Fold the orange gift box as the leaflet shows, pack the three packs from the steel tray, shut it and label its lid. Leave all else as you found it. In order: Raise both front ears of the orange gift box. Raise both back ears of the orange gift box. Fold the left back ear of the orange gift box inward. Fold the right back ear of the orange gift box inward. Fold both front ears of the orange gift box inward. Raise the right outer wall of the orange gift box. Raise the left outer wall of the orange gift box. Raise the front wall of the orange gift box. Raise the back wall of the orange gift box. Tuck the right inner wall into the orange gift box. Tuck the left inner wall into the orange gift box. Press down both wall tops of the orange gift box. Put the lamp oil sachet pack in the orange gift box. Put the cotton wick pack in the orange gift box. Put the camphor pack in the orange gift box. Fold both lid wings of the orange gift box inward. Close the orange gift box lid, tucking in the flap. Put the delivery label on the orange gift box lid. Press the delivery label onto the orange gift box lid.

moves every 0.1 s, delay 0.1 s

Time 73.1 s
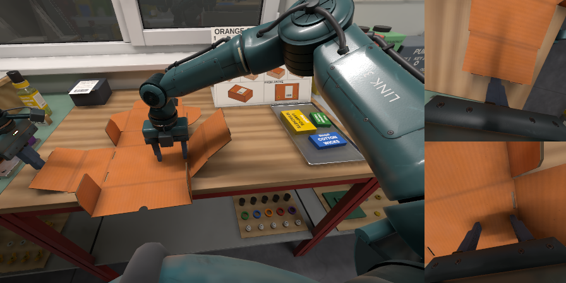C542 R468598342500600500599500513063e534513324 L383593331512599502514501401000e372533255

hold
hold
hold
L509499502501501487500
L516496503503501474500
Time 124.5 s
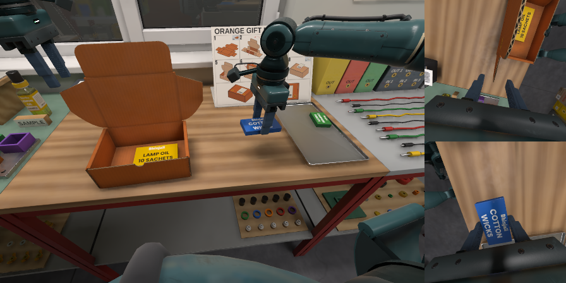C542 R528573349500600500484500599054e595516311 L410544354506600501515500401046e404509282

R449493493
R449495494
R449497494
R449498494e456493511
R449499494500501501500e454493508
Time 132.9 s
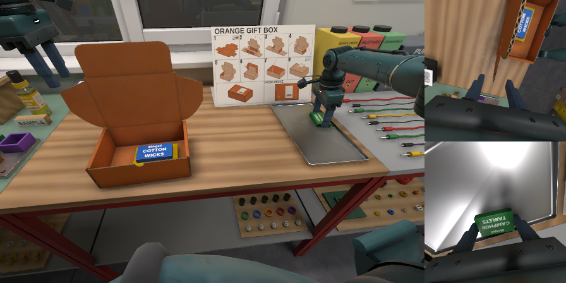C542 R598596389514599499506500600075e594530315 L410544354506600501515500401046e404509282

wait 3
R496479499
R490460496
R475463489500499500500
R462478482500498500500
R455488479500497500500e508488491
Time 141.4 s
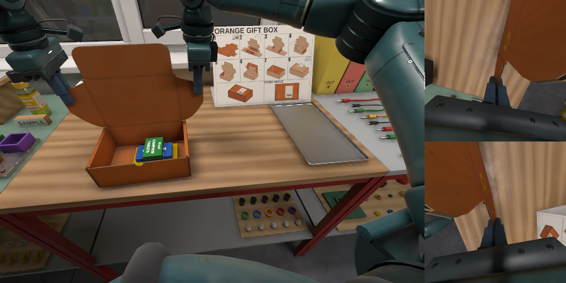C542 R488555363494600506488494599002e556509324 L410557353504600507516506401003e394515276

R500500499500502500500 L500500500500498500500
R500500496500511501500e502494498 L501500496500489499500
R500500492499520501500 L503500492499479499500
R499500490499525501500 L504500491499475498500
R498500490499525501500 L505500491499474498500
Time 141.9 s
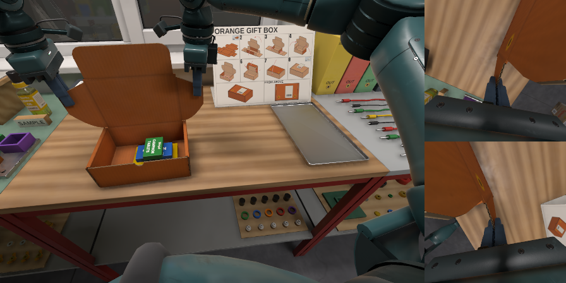C542 R488555361494600506509495599002e557508323 L410557350504600507536505407002e392514275

R496500490498525501500 L506499491498474499500e497494494
R495499490498526501500 L507499492498474499500e499493495
R494499490498526500500e495492497 L508499493499474499500e499495497
R493499491499526500500e494491496 L509500493499474499500e499496497
R493500490501525501500e496492496 L510500493500475499500e498495495
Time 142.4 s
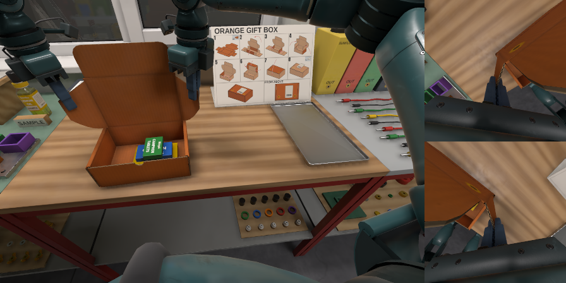C542 R485555356495600505555498583002e557505322 L414557346503600507576502436002e390512272

R492501489502525501500e497492496 L511501492502475500500
R491501489503525502500e496491496 L511501492503474500500
R490501490503525502500e495491496 L512502493504475499500
R490502491503525502500e492492496 L512502495504475499500
R489501492503525502500e491492496 L513502496504475499500
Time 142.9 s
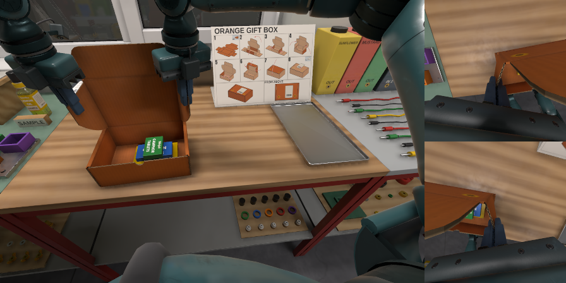C542 R481556350496599512588498548002e555500320 L420558342500599512598502479002e387509268

R489501494503525503500e490492496 L512502497504475499500
R489502494504524503500e489492495 L512503498504476498500
R491503493506520504500e493491494 L510504497507480499500
R494505492510514504500 L508506495510485500500
R497506491512507503500 L505507493512492501500
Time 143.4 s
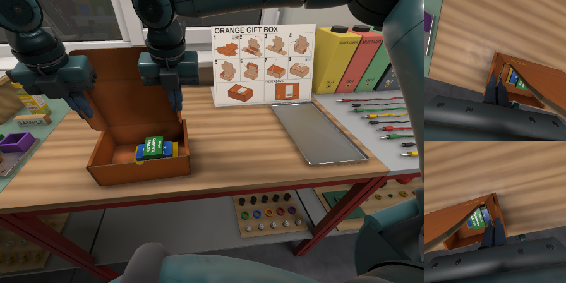C542 R476558346497598522600502506002e550496317 L426559340497598522598498522002e387507266

R499507491512502502500 L502509492512498502500
R500507491512500502500 L501510492512500503500
R501508492512499501500 L500510492512500503500
R500508492512499501500 L500511493512500503500
R500509493512499501500 L500511494512500503500
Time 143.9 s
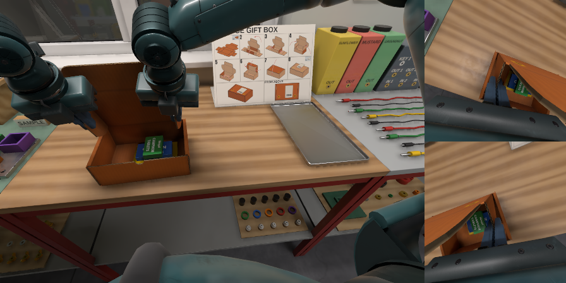C542 R476562342494589545600506503002e551490314 L427564335493589544597495525002e380508258

R501509493512499501500e491490492 L500512494512501503500
R501509493513498500500 L500512494512501504500
R501509494513498500500 L499512495512501504500
R501509495512497499500 L498512496511502505500
R503507497509494496500 L496510496508506508500
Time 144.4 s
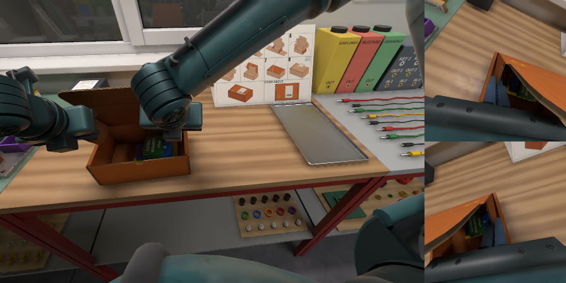C542 R477568339491576565600506507002e545486310 L428569332491576564597493521002e375513252

R505504498507491493500 L494507497504508510500
R504502499503493494500 L496504499502506507500
hold
hold
hold
R499499499500500500520
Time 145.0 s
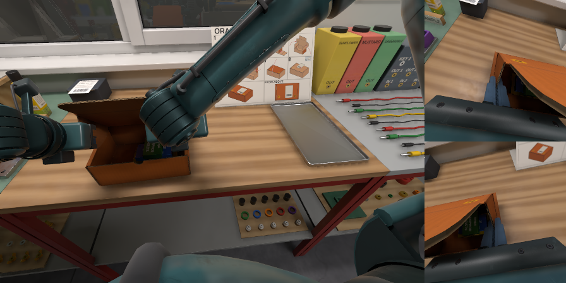C542 R478570338490571570599498516002e543486309 L426571331491571570599501512002e372515248

hold
hold
hold
R502503493497500499500
R505509479493500498500e501499499
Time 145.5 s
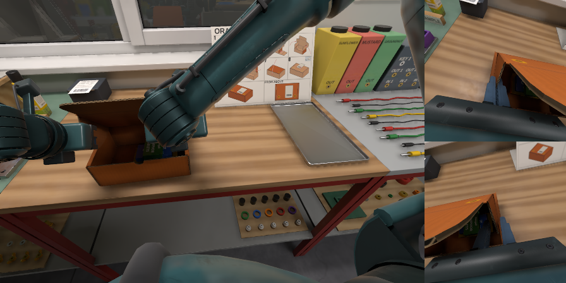C542 R478570338490570570599499516022e543486309 L426572331491571570599501512002e373515249

R506511469491500498500e500498498 Le502496501
R506508467491500499500e500497498
R515501478493500501500
R532494496494501503500
R535489507491501509500
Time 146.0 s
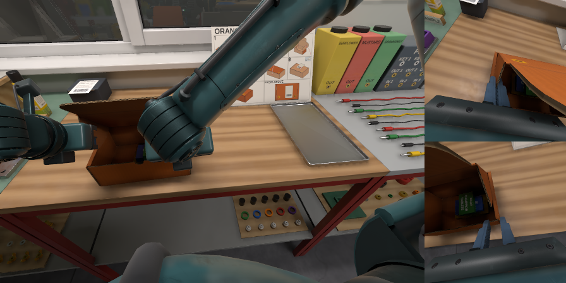C542 R483573324491580560599499516022e546485309 L426572331491571570599501512002e373514249

R523485509485502516500
R510483507481503519504
R503483506480503520500 L500500500
R502484506480502521500e550529494
R501484506481502521500
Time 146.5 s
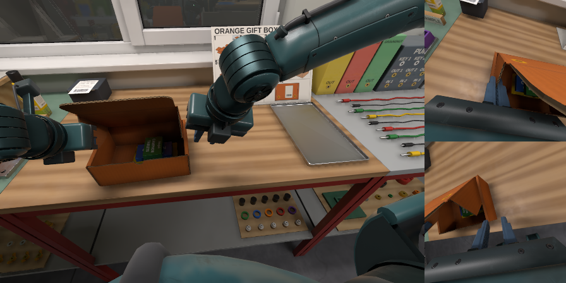C542 R493565328468587537595531508026e582494308 L426572331491571570599501512002e373514249

R501483505481503521504
R501484505480503521500
R500485505480503521500
R499484505481503521500
R497485504481502521500
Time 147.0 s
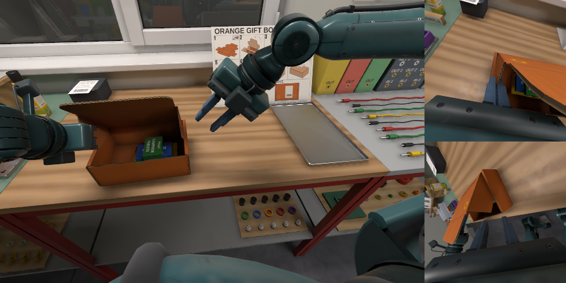C542 R493556330435575508574565485030e601511304 L426572331491571570599501512002e373514249

R495487503480502521500
R492488503480503521505
R489488502481503521500
R487489501481503521500
R487490501480503521500e498534506
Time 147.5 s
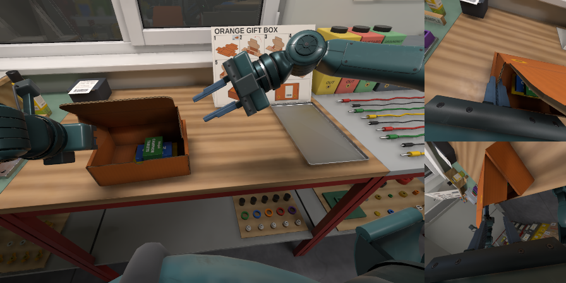C542 R489547332409539488540578452035e606528305 L426572331490571570599501512002e373514249

R488490501481502520503e498539505 Le500500500
R490492500484502518500e496538503
R490492500486502516500e494539502
R493495500490501511500e494531501
Re497514500
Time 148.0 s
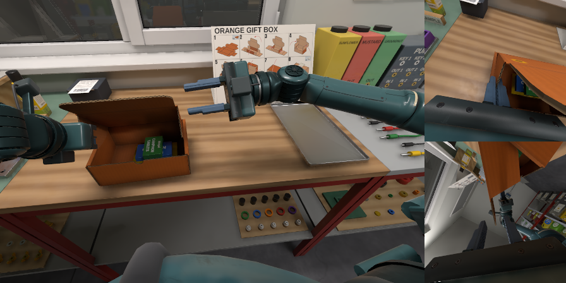C542 R484542333401504485514569429038e605545306 L426572331490571570599501512002e373514249

hold
hold
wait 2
R489500497501500500495
R478500496502500500489e484509512
R474501495503500500500e481513513
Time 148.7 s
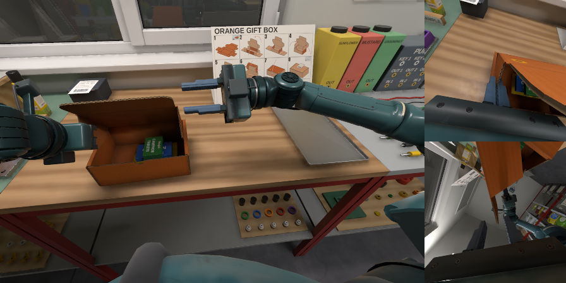C542 R481542333401500486511567427038e603549307 L426572331490571570599501512002e373514249

R477501496503500501471e481510512
R486500497e489505507
R495500499
hold
hold
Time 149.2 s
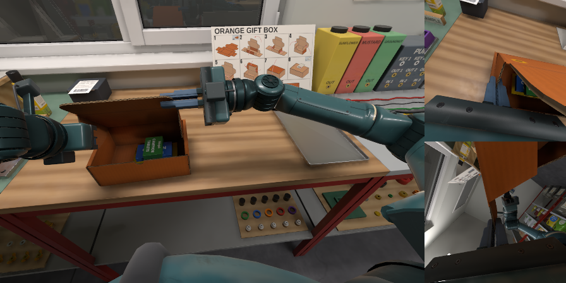C542 R472543331401500485511570429003e596553312 L426572331490571570599501512002e373514249

hold
L500500500500500501520
hold
hold
hold
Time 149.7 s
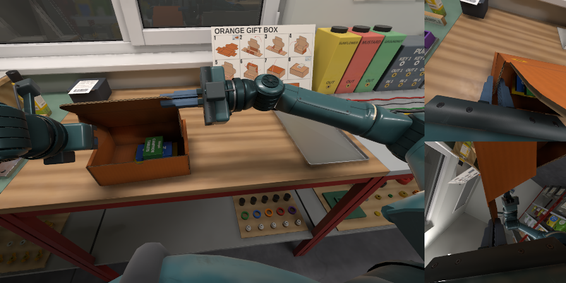C542 R472542331401500485510570429002e596553312 L426572331490571570599502512016e373514249

hold
hold
L500501498
L502506485496499499500
L503510472491499498500
L504508467491500499500
